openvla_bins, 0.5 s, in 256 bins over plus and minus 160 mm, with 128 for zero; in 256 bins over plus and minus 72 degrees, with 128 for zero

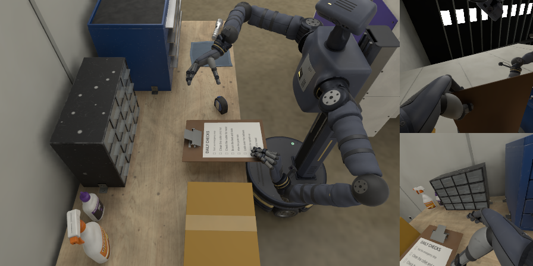R 15 -207 1103, 0 100 1, -100 0 1, 96, tips 15 -12 123, 21 105 124, 4 106 125, -12 107 122, -28 104 102. L 209 66 1026, -85 -50 19, -18 60 78, 0, tips 15 -36 125, 20 -48 125, 4 -49 124, -12 -50 121, -28 -88 110. Camera 962, 0 -60 -80

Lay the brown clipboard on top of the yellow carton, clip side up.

128 128 128 128 128 128 255 128 128 128 128 128 128 128 128 128 128 128 128 128 128 128 139 145 41 123 107 139 0 128 128 128 128 128 128 128 128 128 128 128 128 128 128 128
